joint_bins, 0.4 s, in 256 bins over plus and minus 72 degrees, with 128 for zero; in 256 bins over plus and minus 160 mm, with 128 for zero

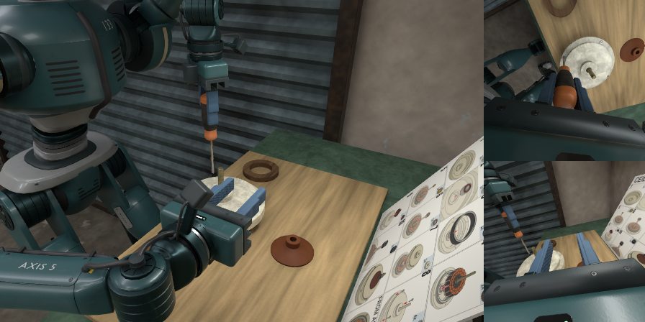R joints 55 39 -56 72 -29 65 -88, 541 -91 1022, -1 100 0, 100 1 0, 44. L joints 143 24 -129 121 -51 61 126, 349 96 1038, 1 0 -100, 83 -56 1, 29. Torso joints 383. Base. Camera 759 -464 1318, -44 75 -49, 86 51 0

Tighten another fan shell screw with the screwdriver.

128 128 128 128 128 128 128 102 128 128 128 128 127 127 129 0 128 128 128 128
